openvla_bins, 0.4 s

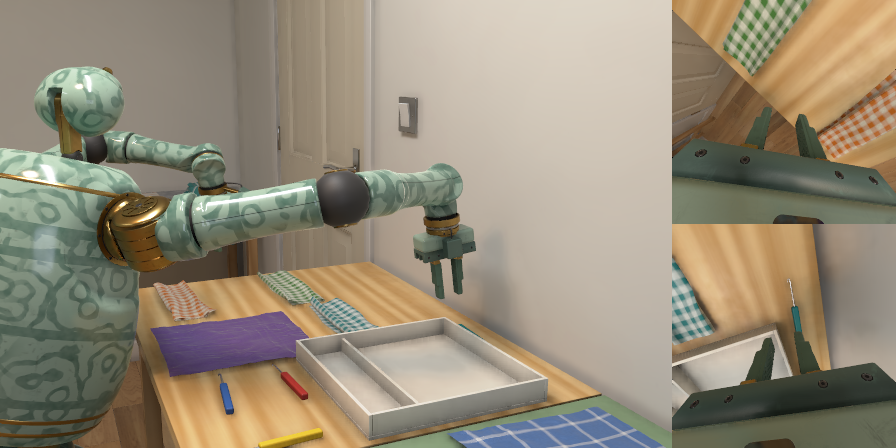R 223 130 1402, 13 96 25, 93 -21 29, 29. L -277 48 1755, 13 92 36, -59 36 -72, 35. Base. Camera 521, -1 -98 -21

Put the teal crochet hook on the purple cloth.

145 138 134 127 127 132 68 128 128 128 128 128 128 81 128 128 128
